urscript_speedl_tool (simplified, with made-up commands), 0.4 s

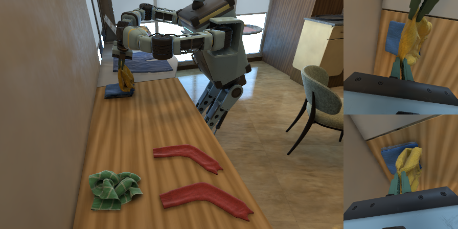R -341 450 1332, -19 95 -25, 96 23 16, 6. L -323 448 1220, -29 95 15, 94 25 21, 6. Base. Camera 1445, -2 55 84, 100 4 0

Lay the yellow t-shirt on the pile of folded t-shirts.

right: speedl(in_tool([0.004, -0.043, 0.020, 0.05, -0.01, -0.01]), a=5)
right: rq_move(243)
left: speedl(in_tool([-0.002, -0.041, 0.019, 0.06, -0.01, 0.02]), a=5)
left: rq_move(243)
set_base([0.000, 0.000, 0.000])
